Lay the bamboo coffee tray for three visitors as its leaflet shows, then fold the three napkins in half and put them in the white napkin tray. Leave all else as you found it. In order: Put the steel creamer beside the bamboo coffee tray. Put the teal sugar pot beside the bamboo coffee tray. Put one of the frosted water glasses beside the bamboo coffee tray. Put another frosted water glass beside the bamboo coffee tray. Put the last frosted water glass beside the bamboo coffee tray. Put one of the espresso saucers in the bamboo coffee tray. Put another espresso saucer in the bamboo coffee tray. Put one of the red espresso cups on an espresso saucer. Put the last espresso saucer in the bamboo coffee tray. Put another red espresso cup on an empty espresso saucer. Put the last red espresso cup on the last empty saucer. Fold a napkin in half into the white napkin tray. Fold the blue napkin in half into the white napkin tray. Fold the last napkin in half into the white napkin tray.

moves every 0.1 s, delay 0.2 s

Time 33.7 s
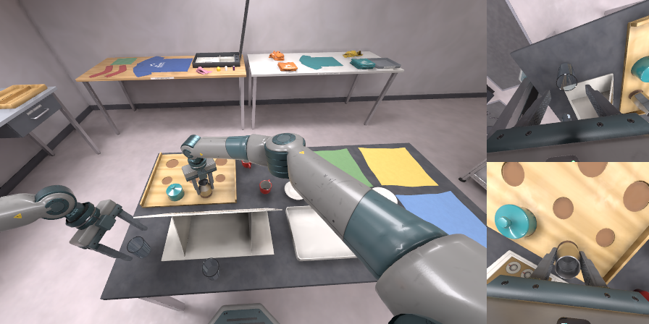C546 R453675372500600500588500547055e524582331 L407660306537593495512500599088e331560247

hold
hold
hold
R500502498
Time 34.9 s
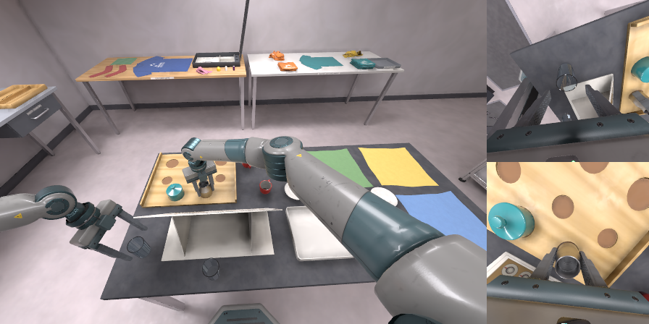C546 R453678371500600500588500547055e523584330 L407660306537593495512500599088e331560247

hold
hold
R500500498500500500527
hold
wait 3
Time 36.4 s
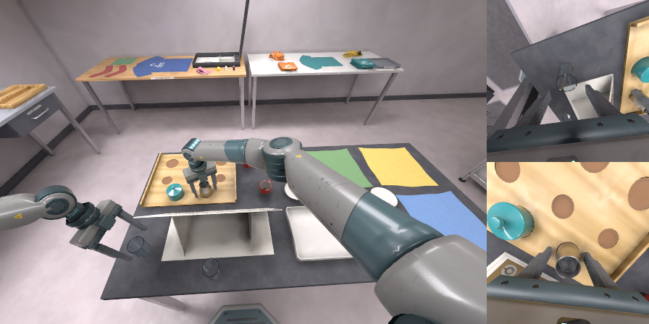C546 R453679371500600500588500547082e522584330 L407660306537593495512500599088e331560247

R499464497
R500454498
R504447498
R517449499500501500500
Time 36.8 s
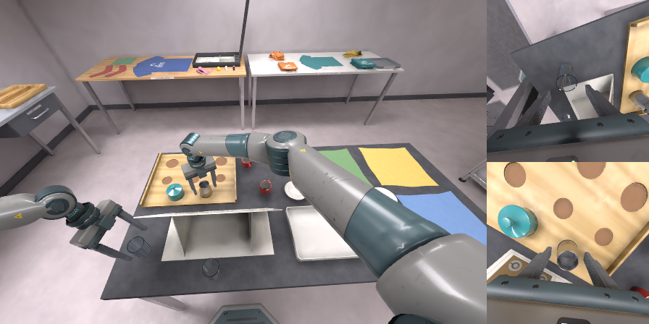C546 R453671371500600500588500547082e524580331 L407660306537593495512500599088e331560247

R533457499500503500500
R549471500499505500500
R560483500499506500500
R565491500499506500500
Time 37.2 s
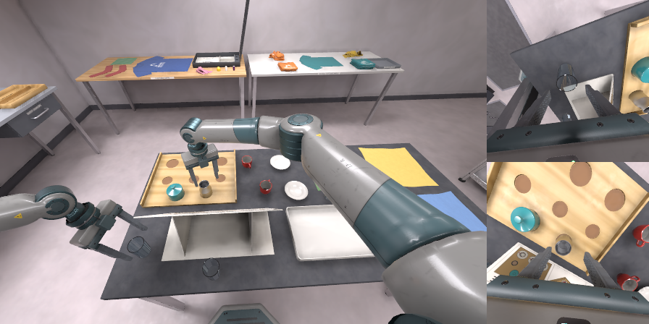C546 R459656372500600501589500545082e532571336 L407660306538593495512500599088e331560247

R567495499500506499500
R567496500500506499500
R566497500499506499500
R566497501499506499500
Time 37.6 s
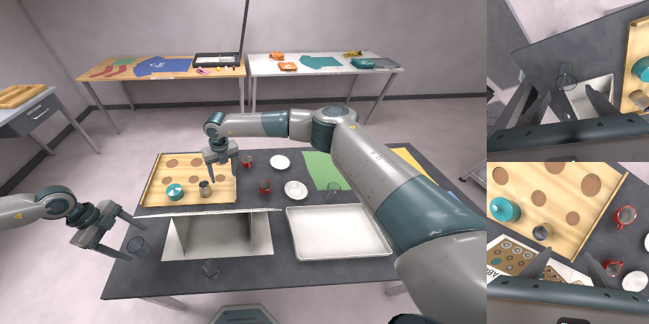C546 R479652372500600501592500540082e552567339 L407660306537593495512500599088e330560247

R567497500499506500500
R567497500500506500500
R568497500500506500500
R567497499500506499500
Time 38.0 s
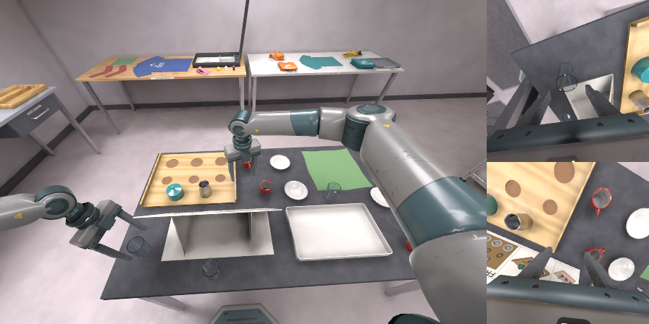C546 R500651373500600500594500533082e572565338 L406660306537593495512500599088e330560247

R567497499499506499500
R566498498499506499500
R567498498499506499500
R567498497500507500500e552498475
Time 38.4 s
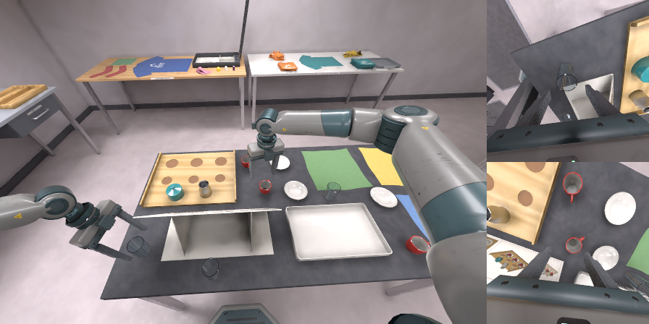C546 R521650373500600500596500527082e591563333 L406660306537593495512500599088e330560247

R567498496500509500500
R567498494500510500500
R566499493500511499500
R566499492500511499500
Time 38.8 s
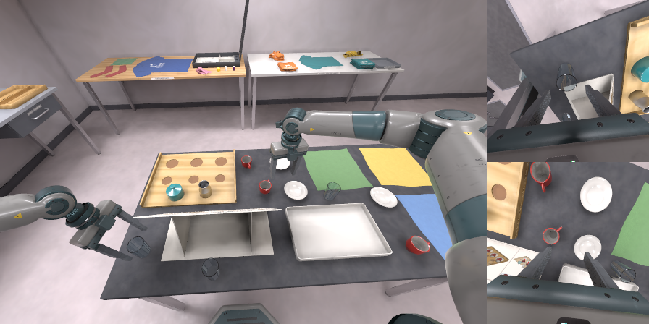C546 R542650373500600500598500520082e608562326 L406660306537593495512500599088e330560247

R566500491500511499500
R566500490500511500500
R566500490500511500500
R566500490500511500500
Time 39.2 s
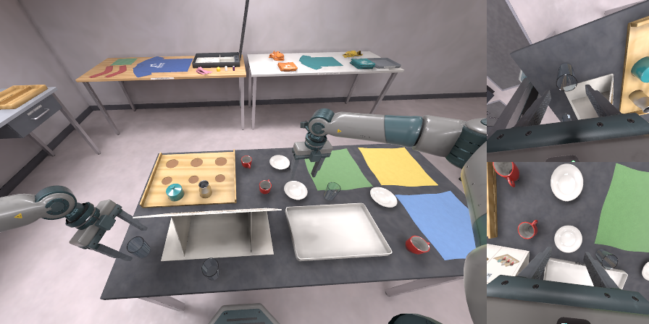C546 R563650371500600500600500508082e622561316 L406660306537593495512500599088e330560247

R566501490500511499500e528499471
R563504491500511499500
R557509492500511499500
R542517493
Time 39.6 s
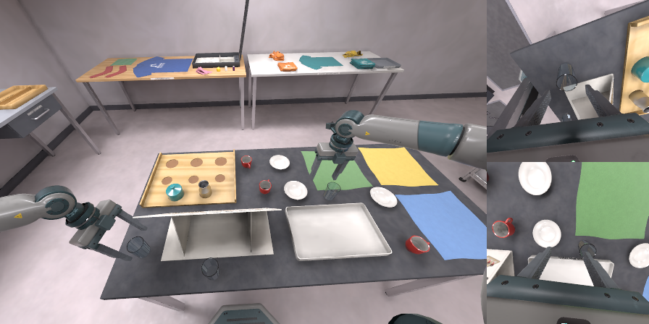C546 R584650369500600500600500496082e634560304 L406660306537593495512500599088e330560247

R526525494
R512526496
R504522498
R500514498
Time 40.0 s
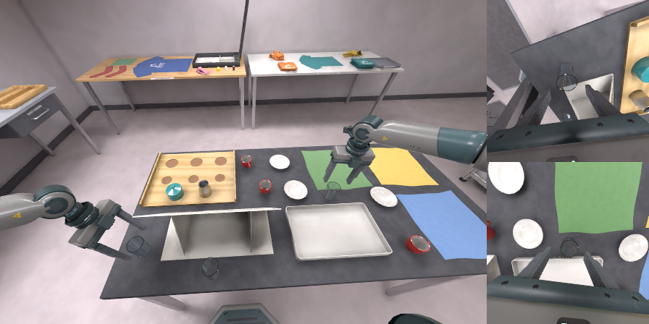C546 R597654367500600500599500488082e641560296 L406659307537593495512500599088e329560247

hold
hold
hold
hold
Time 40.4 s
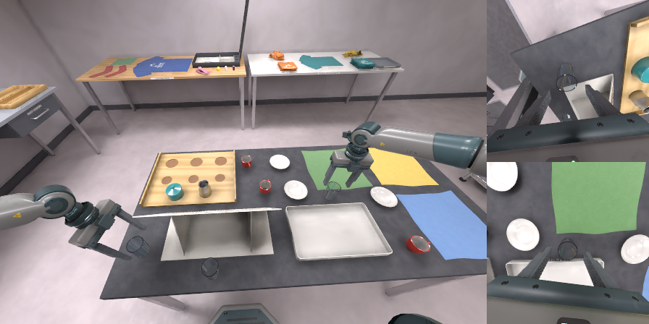C546 R598659367500600500599500488082e641562296 L406659307537593495512500599088e330560247

L498507499
L498514499
L498522499
L499528500
L499531500
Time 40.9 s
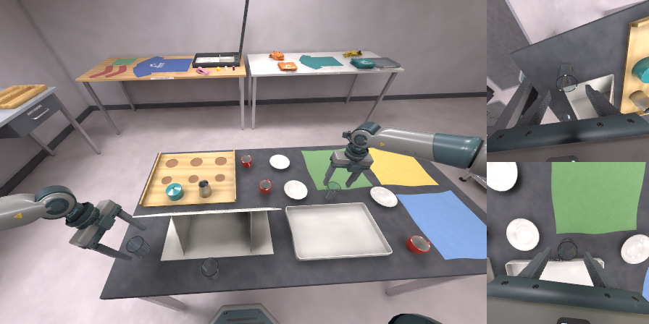C546 R598659367500600501599500488082e640563296 L406661307537593495512500599088e330560247

L499531500
L499527499e509510529
L499521499e508508526
L499513498e507504523
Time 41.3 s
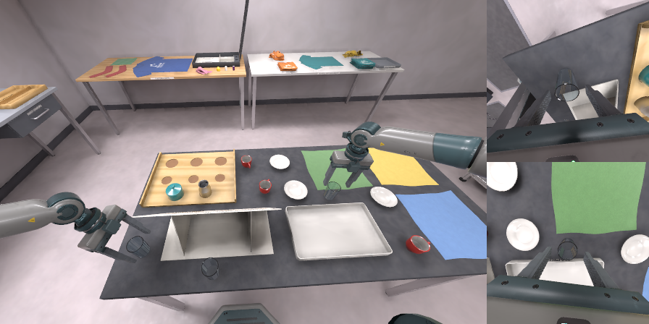C546 R598659367500600500599500488082e641563296 L406669307537593495512500599088e331563251

hold
hold
L498502499
hold
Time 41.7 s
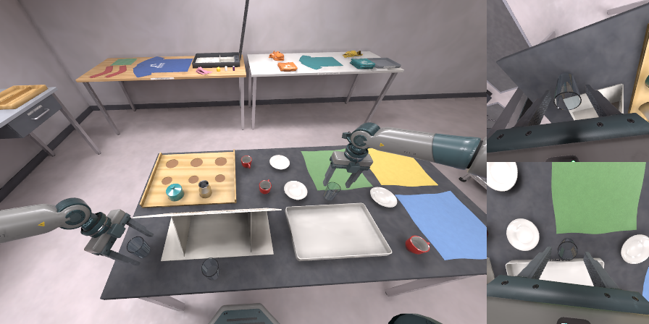C546 R598660367500600501599500488082e640563296 L406675307537593495512500599088e332565254

hold
L499501499500500500496
hold
L499501499500500500496
hold
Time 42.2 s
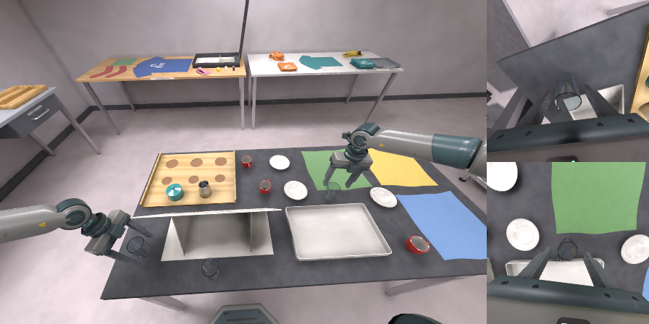C546 R598660367500600500599500488082e640563296 L406675307537593495512500599084e332565254

L499501499501500500496
hold
L499501499500500500496
hold
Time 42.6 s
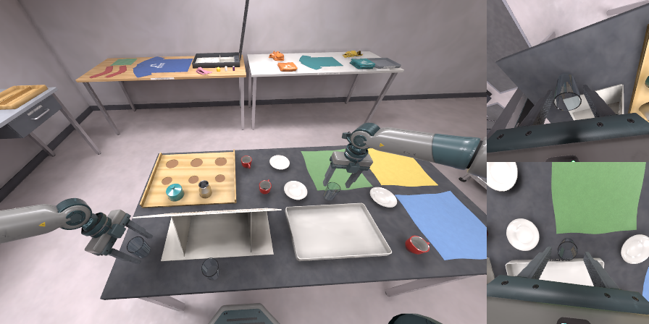C546 R598660367500600500599500488082e640563296 L406675307537593495512500599076e332565254

L498501499500500500496
hold
L498501499500500500496
hold
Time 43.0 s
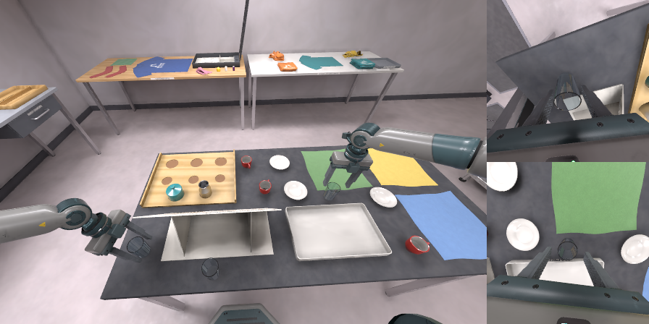C546 R598660367500600500599500488082e640563296 L406675307537593495512500599068e332565254

L499501499500500500496
hold
L499501499500500500496
hold
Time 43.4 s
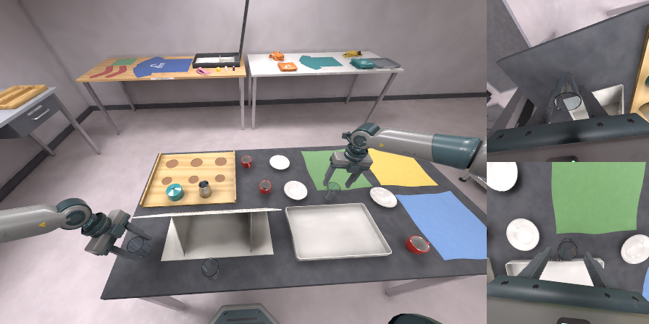C546 R598660367500600501599500488082e640563296 L406675307537593495512500599060e332565254

L499501499500500500496
hold
L499501499500500500496
hold
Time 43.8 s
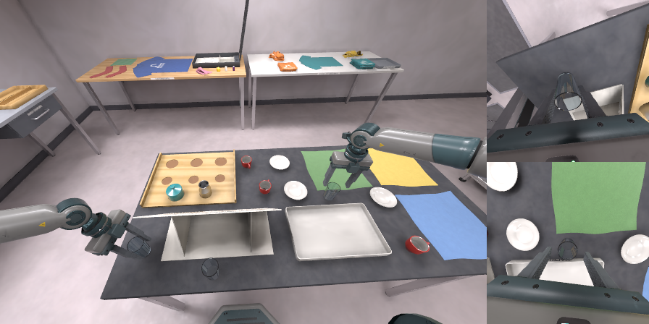C546 R598660367500600501599500488082e640563296 L406675307537593495512500599055e332565254

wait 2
L498494499
L497486499
L496474499
L496465501
L494460510500499499500
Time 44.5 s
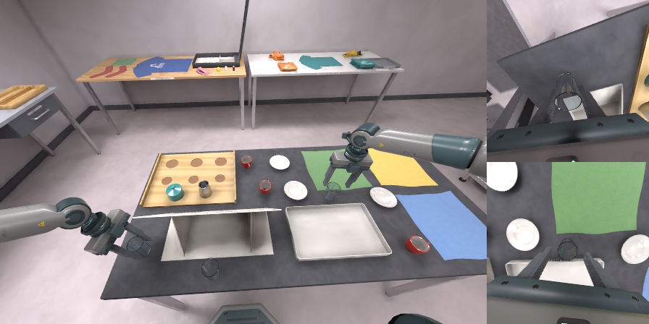C546 R598660367500600500599500488082e640563296 L406674307537593495512500599055e331565253

L493460523500498499500
L492470538500497499500
L492482551500495500500
L492492558500494500500e516499555
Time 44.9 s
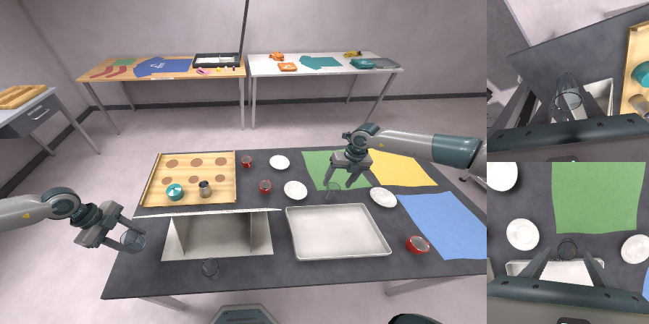C546 R598660367500600501599500488082e640563297 L404662310537593496511500599055e330561249

L492497562501494500500
L492499563501494500500
L492499563501494500500
L493499563501493500500
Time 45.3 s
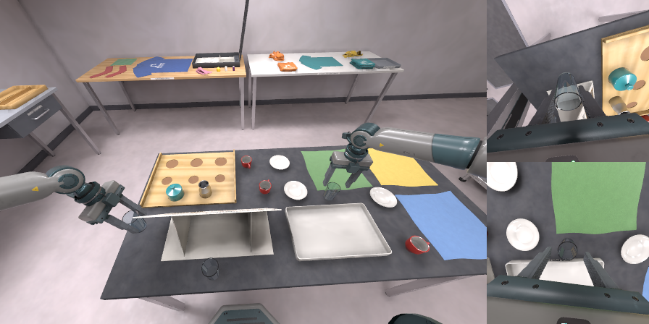C546 R598660367500600500599500488082e640563296 L402657326538593497506501600055e333560259

L494499563501493500500
L495500562501494501500e531506559
L497501562e535507561
L500502562e540508563
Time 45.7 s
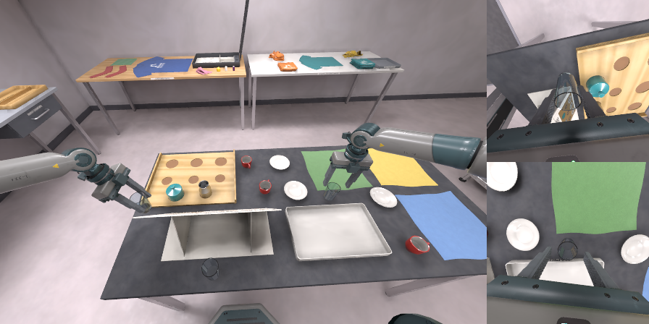C546 R598660367500600501599500488082e640563296 L400657346538592500499500600055e338562272

L503502562501499500500e544509564
L506502562501499500500
L506503561
L507506558
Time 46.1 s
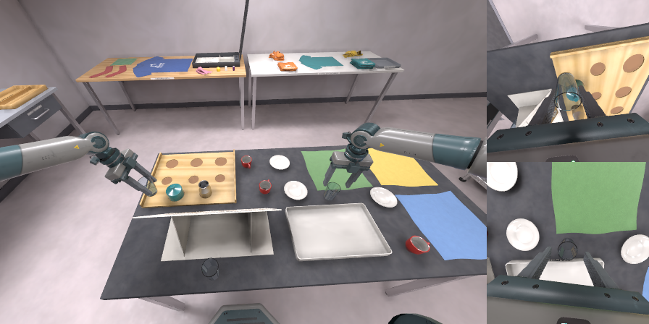C546 R598660367500600501599500488082e641563296 L400657366538593501496500600055e346563286

L506513553
L505523537
L502529522
L500530508
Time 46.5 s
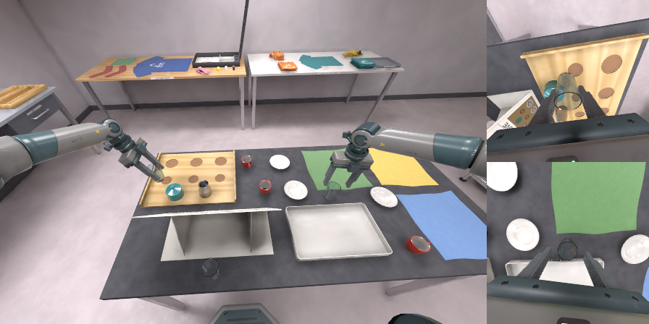C546 R598659367500600501599500488082e641562296 L402658384538593501495500600055e359566301

L499525501
L499516498
hold
hold
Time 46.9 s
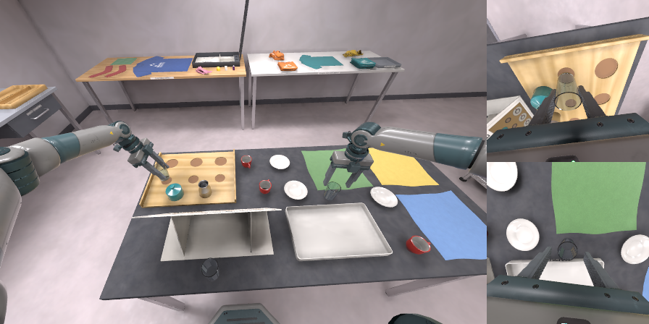C546 R598659366500600501599500488082e641562296 L403667390538593502495500600055e366573306

hold
hold
L499504498
L499507498
L499509498
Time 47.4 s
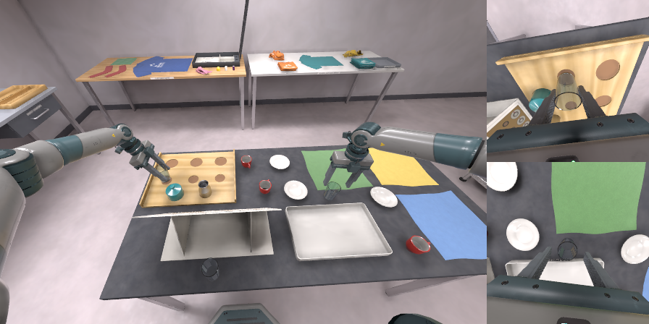C546 R598659367500600501599500488082e641562296 L403668391537593502495500600055e367574307

L499510498
L499509497
L499507497
hold
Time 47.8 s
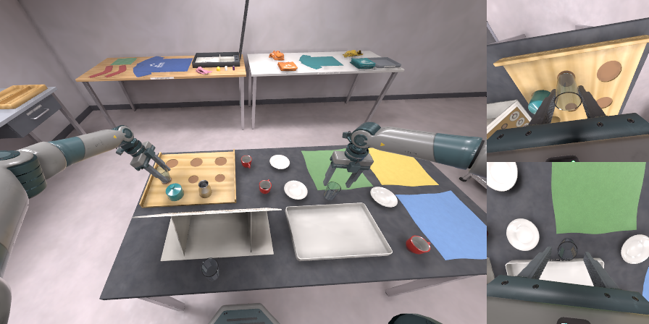C546 R598659367500600500599500488082e641562296 L403671391538593502495500600055e367575307

hold
L499501498
L499501498
hold
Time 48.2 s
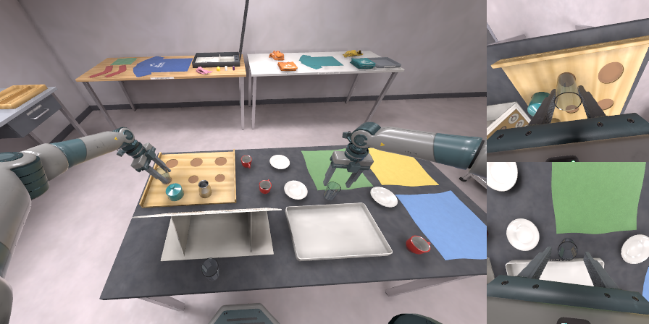C546 R598659367500600501599500488082e641562296 L403672390538593502495500600055e368576307

hold
hold
L499501498500500500527
hold
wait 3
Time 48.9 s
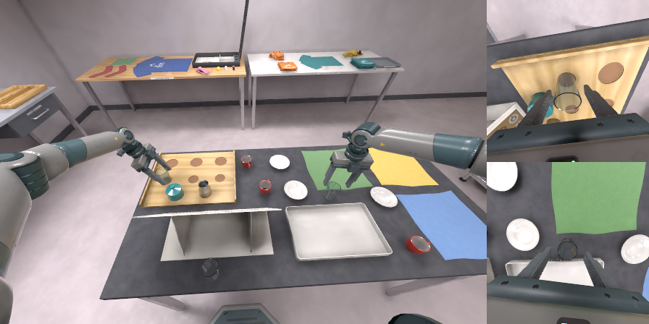C546 R598659367500600501599500488082e641562296 L403673391537593502495500600082e368577307

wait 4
L500500498
hold
hold
hold
L498494497500500500504
L498487497
L496476498
L495467497
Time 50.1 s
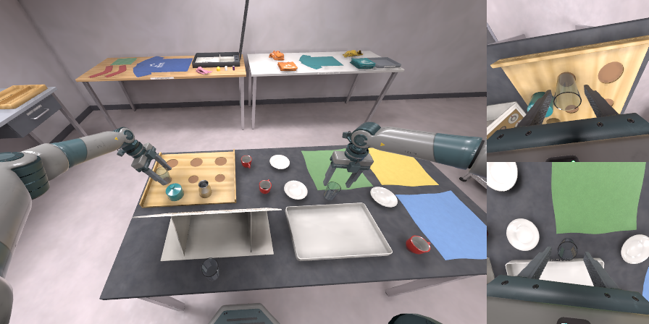C546 R598659367500600501599500488082e641562296 L403672390537593502495500600085e368576307

L493456496
L492450493500501500500e500472505
L489451486501504502500
L487456478501509505500
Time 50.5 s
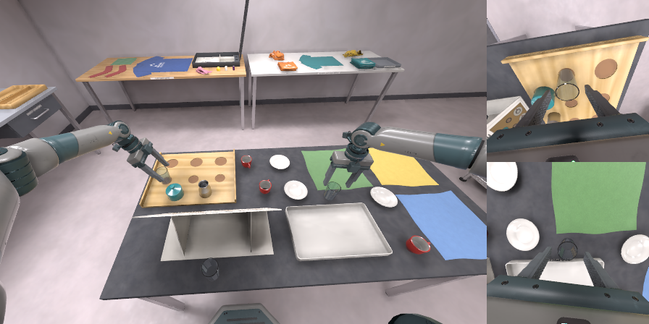C546 R598659367500600500599500488082e641562296 L402663390537593502495500600086e364571305

L484465469502514508500
L482472463502517509500
L481477458503519510500
L480479456503520510500
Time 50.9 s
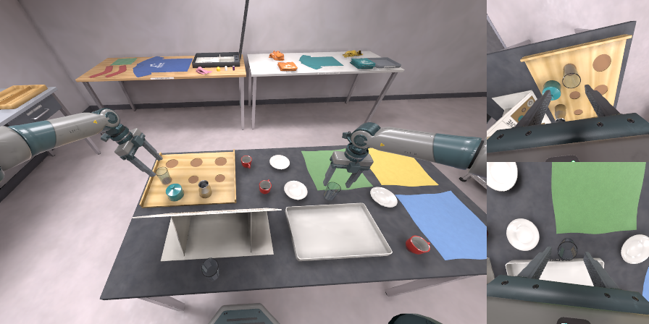C546 R598659367500600500599500488082e641563296 L399649385534594501502498600086e358561301

L480480456503520511500
L480480456503520511500
L480480456502520511500
L481480456502520511500
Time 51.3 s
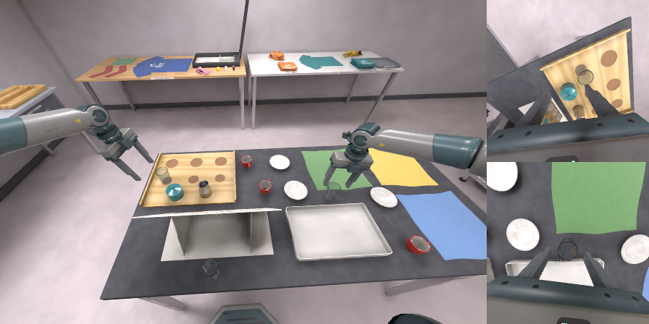C546 R598659367500600500599500488082e641563296 L394642373523597499523496597086e349554291

L481481458502519510500e493484488
L482482461502518509500
L484484466502515508500
L487487471502513507500
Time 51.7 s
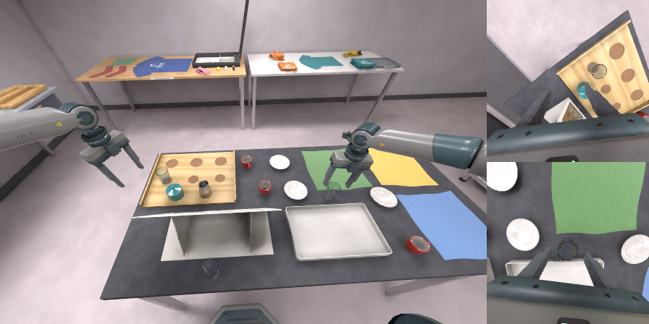C546 R598659367500600500599500488082e641563296 L388635360511599498544497590086e343549281

L489490477501510506500
L492493483501508504500
hold
L496499494
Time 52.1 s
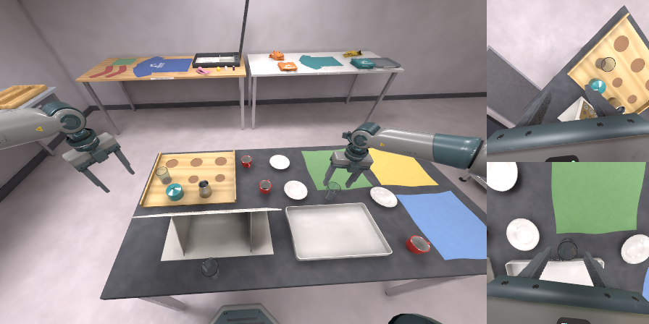C546 R598659367500600500599500488082e641563296 L384631351502600500557499582086e339546274

hold
L498500498
hold
hold
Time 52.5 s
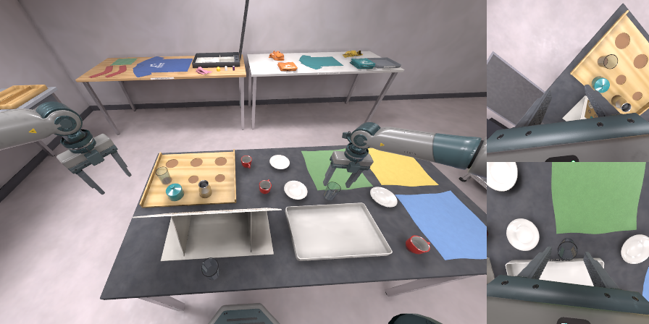C546 R598659367500600500599500488082e641563296 L383630348500600500560500580086e338546271

R499503500503500499500
R499506502508500499500
R499510503513500498500
R499512504518500498500
R499513505521500498500
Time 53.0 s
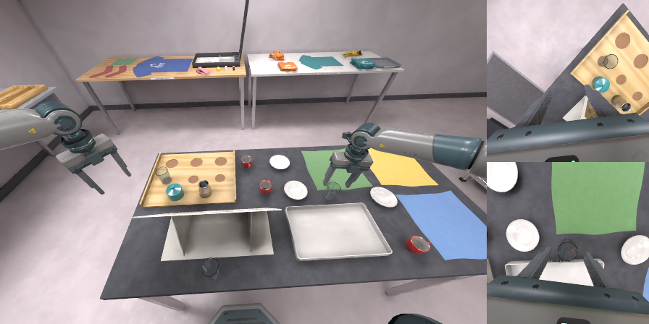C546 R598660367501600503599500488082e641563295 L383629348500600500560500580086e338546271

R499514506522500497500
R499514506523500497500
R498513505522500497500
R497517504518499498500
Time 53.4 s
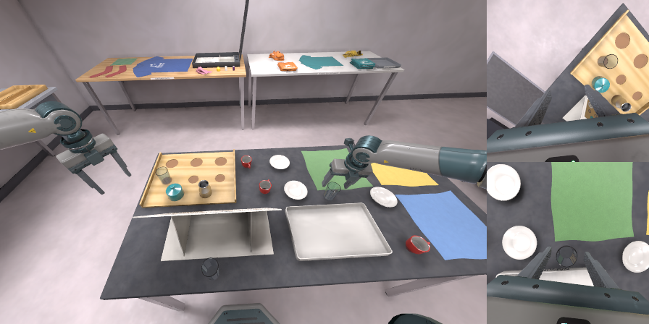C546 R598664369503597523599499488082e645565290 L383629348500600500560500580086e338546272

R497521502513499499500
R498522500
R498520499
R498513498
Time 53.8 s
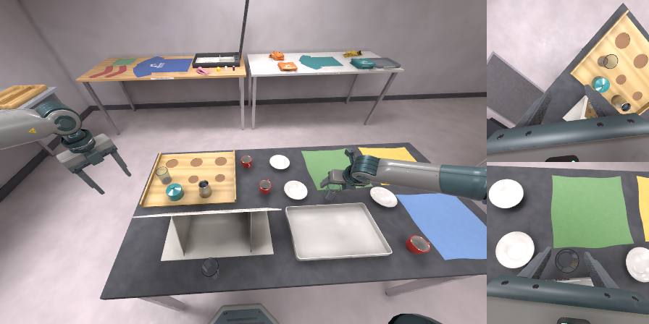C546 R598669372506590542599499488082e646570286 L383629348500600500560500580086e338546272

R498507498
hold
hold
hold
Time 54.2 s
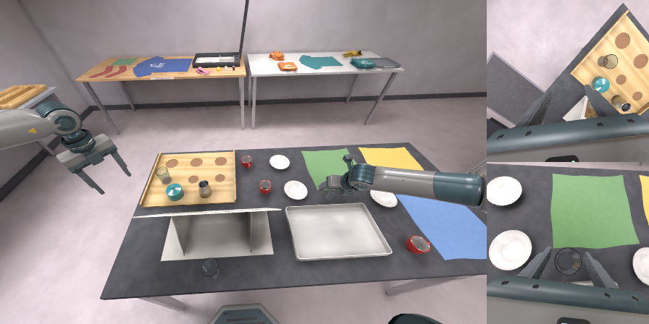C546 R598674372506589545599500488082e646573285 L383629348500600500560500580086e338546272

hold
hold
R499500497
R499500495
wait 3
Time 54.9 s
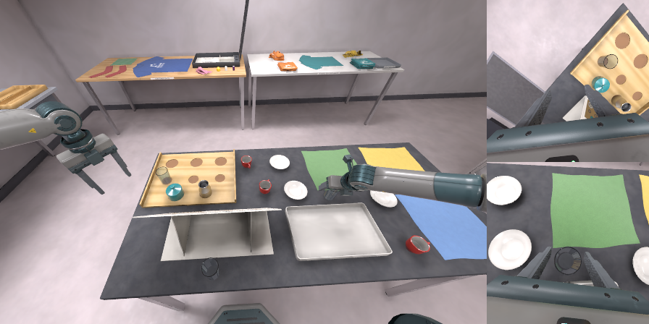C546 R598674371506589545599500488082e646573285 L383629348500600500560500580086e338546272

R498500498
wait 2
R498500498500500500496
hold
R499500498500500500496
hold
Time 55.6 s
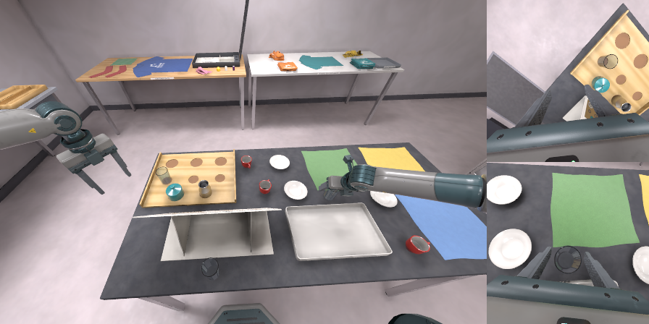C546 R598674371506589545599500488079e646573285 L383629348500600500560500580086e338546272

R499500498500500500496
hold
R498500498500500500496
hold
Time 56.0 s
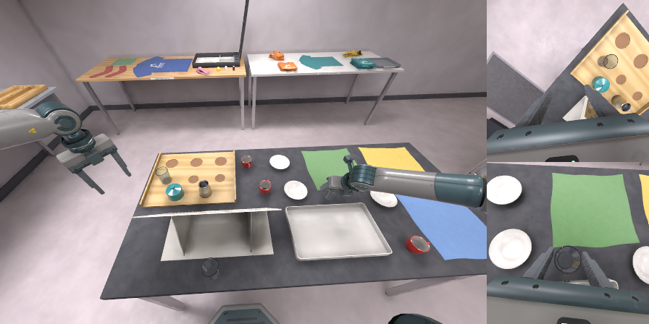C546 R598674371506589545599500488071e646573285 L383629348500600500560500580086e338546272

R498501498500500500496
hold
R499501498500500500496
hold
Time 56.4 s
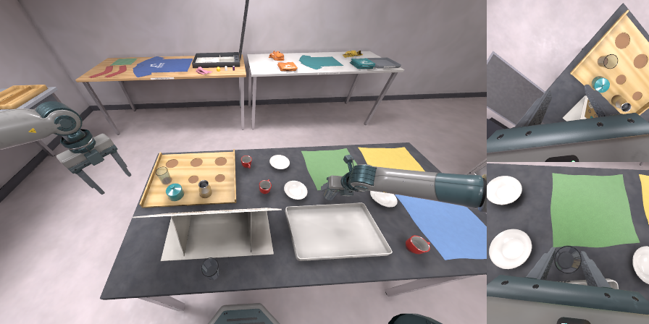C546 R598674371505589545599500488063e646573285 L383629348500600500560500580086e338546272

R499500498500500500496
hold
R499500498500500499496
hold
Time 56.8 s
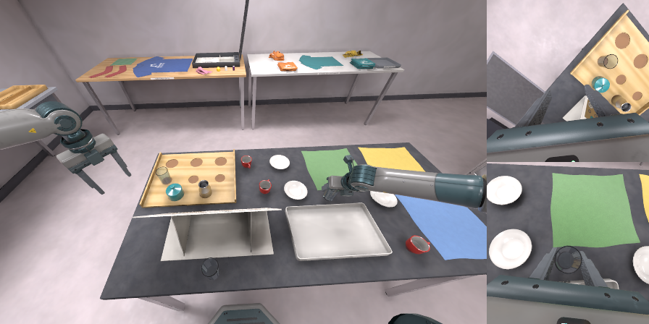C546 R598674371505589545599500488056e646573285 L383629348500600500560500580086e338546272

hold
R498500498500500500500
hold
hold
hold
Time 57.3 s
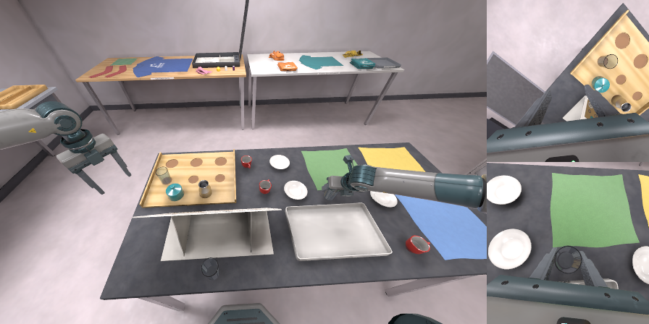C546 R598674371506589545599500488055e646573285 L383629348500600500560500580086e338546272

R498493498
R498485498
R498472498
R498463498e502484501
R496451499
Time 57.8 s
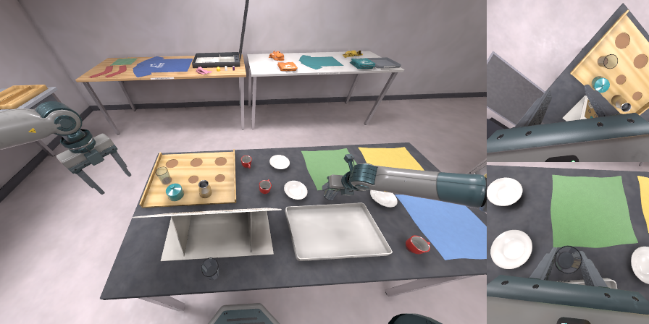C546 R598672371506589545599500488055e647572284 L383629348500600500560500580086e338546271

R491445500
R477446504500497500500
R462453508500494500500
R447467512500491500500
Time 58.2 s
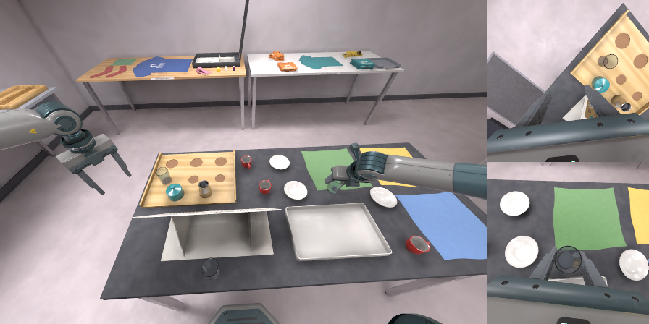C546 R597657371506589545599500488055e649566283 L383630348500600500560500580086e338546272

R437480516500490500500
R432490517500489500500e467502548
R430495517500489500500
R430497517500489500500
